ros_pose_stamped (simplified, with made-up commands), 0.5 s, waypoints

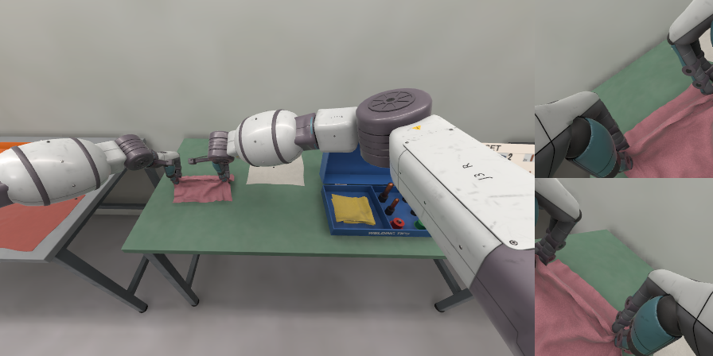R 817 185 61, 0 0 -100, 98 21 0, 0, tips 21 47 154, 33 62 155, 6 60 154. L 802 376 62, 1 0 -100, -100 4 -1, 0, tips 20 -47 154, 25 -64 155, 6 -61 154. Base. Head 0 44. Camera 198 0 646, 72 0 -69, 0 -100 0
right_pose: {position: {x: 0.8174, y: 0.1847, z: 0.0610}, orientation: {x: 0.627, y: 0.779, z: -0.002, w: 0.001}}
right_gripper: {position: 0.0000}
right_thumb: {thumb_x: 0.0214, thumb_y: 0.0474, thumb_z: 0.1541}
right_index: {index_x: 0.0333, index_y: 0.0617, index_z: 0.1546}
right_middle: {middle_x: 0.0056, middle_y: 0.0598, middle_z: 0.1540}
left_pose: {position: {x: 0.8021, y: 0.3756, z: 0.0615}, orientation: {x: -0.694, y: 0.720, z: -0.002, w: 0.005}}
left_gripper: {position: 0.0000}
left_thumb: {thumb_x: 0.0203, thumb_y: -0.0470, thumb_z: 0.1538}
left_index: {index_x: 0.0253, index_y: -0.0643, index_z: 0.1550}
left_middle: {middle_x: 0.0059, middle_y: -0.0607, middle_z: 0.1540}
base: {forward: 0.0000, left: 0.0000, turn_left: 0.000}
head: {pan: 0.000, tilt: 0.767}

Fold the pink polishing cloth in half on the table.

right_pose: {position: {x: 0.8235, y: 0.1836, z: 0.0911}, orientation: {x: 0.631, y: 0.776, z: -0.001, w: -0.001}}
right_thumb: {thumb_x: 0.0239, thumb_y: 0.0744, thumb_z: 0.1436}
right_index: {index_x: 0.0289, index_y: 0.0457, index_z: 0.1472}
right_middle: {middle_x: 0.0065, middle_y: 0.0522, middle_z: 0.1500}
left_pose: {position: {x: 0.8088, y: 0.3757, z: 0.0916}, orientation: {x: -0.692, y: 0.722, z: 0.001, w: 0.003}}
left_thumb: {thumb_x: 0.0240, thumb_y: -0.0729, thumb_z: 0.1441}
left_index: {index_x: 0.0285, index_y: -0.0448, index_z: 0.1469}
left_middle: {middle_x: 0.0069, middle_y: -0.0540, middle_z: 0.1505}
base: {forward: 0.0000, left: 0.0001, turn_left: 0.000}
